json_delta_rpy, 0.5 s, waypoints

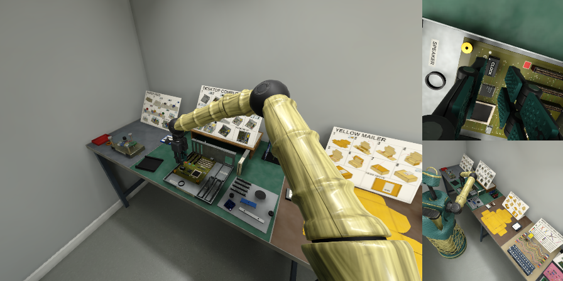R 857 38 94, 0 1 -100, 78 -63 0, 27. Base. Head -10 35. Camera 137 -16 727, 81 -14 -58, -17 -98 0

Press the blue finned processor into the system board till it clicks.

{"arm": {"position": {"x": -17.9, "y": -12.7, "z": 12.9}, "rotation": {"roll": 0.0, "pitch": 0.1, "yaw": 4.7}, "grip": 0.49}, "head": {"pan": 0.1, "tilt": 0.0}}
